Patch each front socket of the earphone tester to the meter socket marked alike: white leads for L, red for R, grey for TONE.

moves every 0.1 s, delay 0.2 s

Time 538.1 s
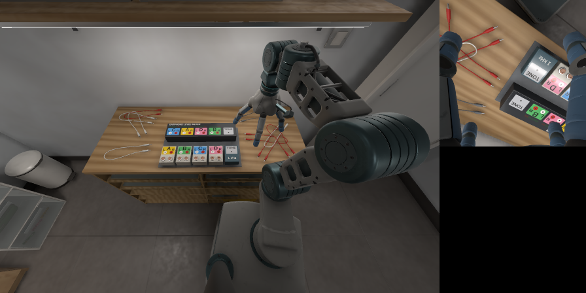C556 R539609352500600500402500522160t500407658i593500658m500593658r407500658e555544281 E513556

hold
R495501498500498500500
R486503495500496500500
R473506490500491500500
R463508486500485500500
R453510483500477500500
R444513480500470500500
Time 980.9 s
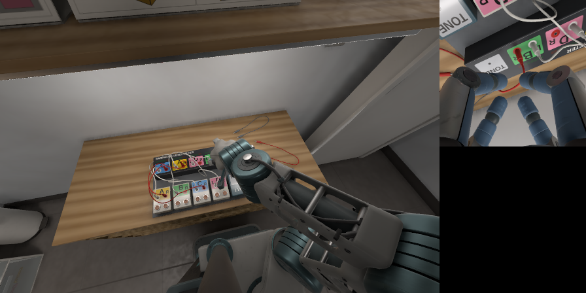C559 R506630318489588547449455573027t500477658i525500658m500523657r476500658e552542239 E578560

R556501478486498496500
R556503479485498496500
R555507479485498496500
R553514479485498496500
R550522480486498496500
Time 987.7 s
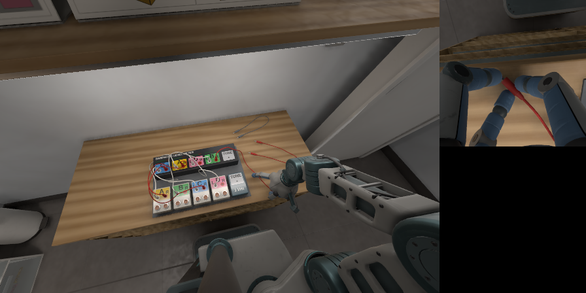C559 R561664290500600500421500561120t500468657i517500660m500606651r491500658e569544243 E578560

R500499500500481500500
R500500500500491500500
hold
hold
Ri489500496m500493504r500500499
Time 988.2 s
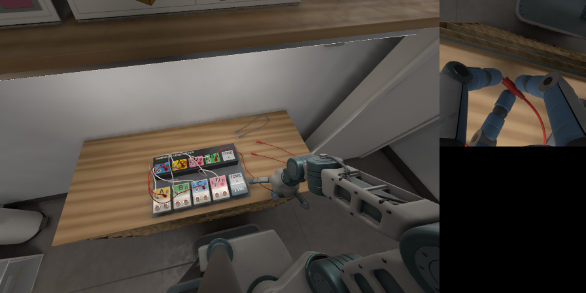C559 R561662290500600500405500531120t500467657i518500660m500606651r492500657e569544241 E578560

Ri485500494m500491504r500500498
Rm500481508r501500497
Rm500481508r506500496
Rm500480506r512500493
Rm500480505r515500492
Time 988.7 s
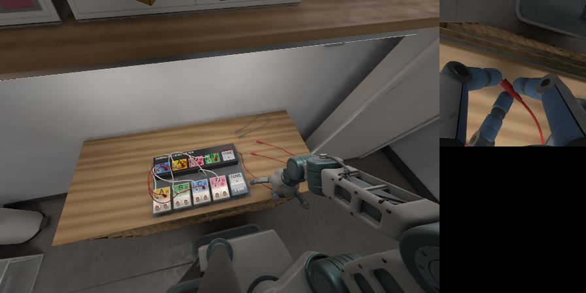C559 R561662290500600500405500531111t500467657i513500659m500597655r487500658e569544241 E578560

Rm500480504r514500494
Rm500480503r512500495
Rm500480502r511500496
Rm500480501r512500496
hold
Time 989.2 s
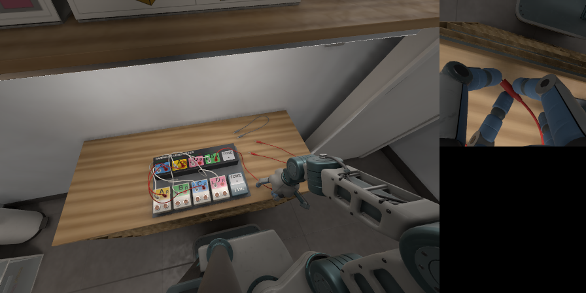C559 R561662290500600500405500531081t500467657i513500659m500568664r488500658e569544241 E578560

hold
hold
Rm500492498r506500496
Rm500480497
Rm500480497
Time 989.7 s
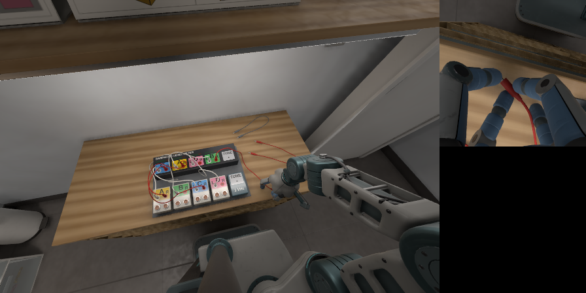C559 R561662290500600500405500531062t500467657i513500659m500549665r488500659e569544241 E578560

Rm500483497r509500494
Rm500484496r512500493
Rm500485496r516500491
Rm500486496r517500490
hold
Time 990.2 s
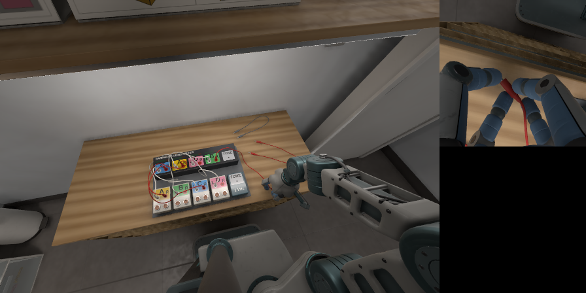C559 R561662290500600500405500531042t500467657i513500659m500528661r487500658e569544241 E578560

hold
Rm500489497r506500498
Rm500487496r509500497
Rm500488496r513500495
Rr515500493
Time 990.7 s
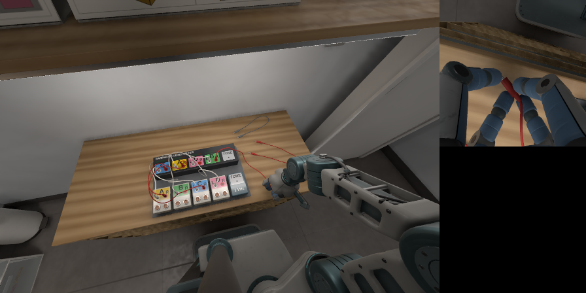C559 R561662290500600500405500531034t500467657i514500659m500520660r489500658e569544241 E578560

Rr517500490
Rr517500490
hold
hold
hold
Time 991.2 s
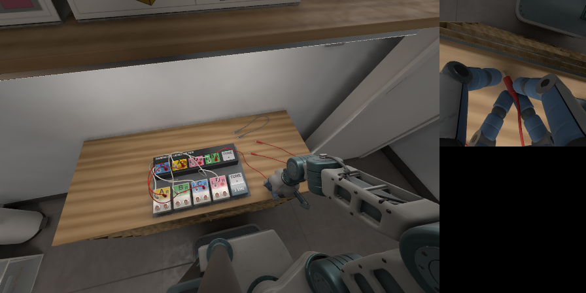C559 R561662290500600500405500531028t500467657i514500659m500514658r489500658e569544241 E578560

Rt500512503r506500496
Rt500512502r508500495
Rt500514500r509500494
Rt500511498r513500493
Rr516500491
Rt500511497r517500490
